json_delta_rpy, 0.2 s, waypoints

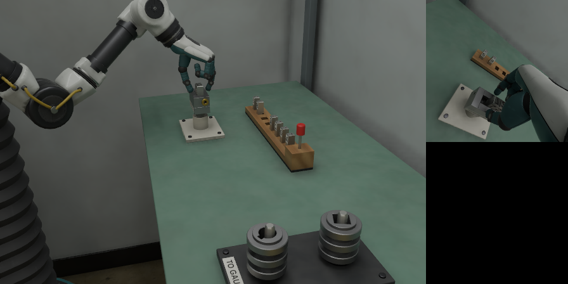R 566 -276 122, 0 0 -100, 89 -46 0, 18, tips 15 23 124, 15 69 125, 7 44 67, -10 42 60, -21 40 55. Base. Camera -2 -1071 452, 54 71 -45, 78 -62 -4

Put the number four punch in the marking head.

{"arm": {"position": {"x": -0.1, "y": 0.1, "z": 7.7}, "grip": 0.17, "thumb": {"thumb_x": 0.2, "thumb_y": 0.1, "thumb_z": 0.0}, "index": {"index_x": 0.1, "index_y": 0.1, "index_z": -0.2}, "middle": {"middle_x": 0.0, "middle_y": -0.1, "middle_z": 4.8}, "ring": {"ring_x": -0.1, "ring_y": -1.3, "ring_z": 4.2}, "little": {"little_x": 0.6, "little_y": -0.2, "little_z": 2.6}}, "base": {"forward": -0.4, "left": 0.2, "turn_left": 0.1}}
